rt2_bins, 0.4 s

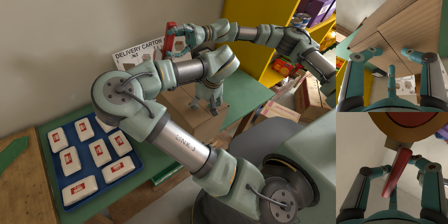R 616 126 374, 13 99 4, -99 13 6, 55, tips 0 -9 143, 40 17 146, -44 32 147. L 396 98 223, 28 -12 -95, -6 99 -15, 49, tips 0 32 146, 27 -16 146, -29 -17 146. Base. Camera 55 432 733, 55 -30 -78, -49 -87 -2

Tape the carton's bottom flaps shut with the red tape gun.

0 132 132 127 121 96 147 184 128 128 128 127 125 127 131 130 128 128 128 128 128 128 128 153 128 129 129 129 128 128 128 128 128 128 128 128
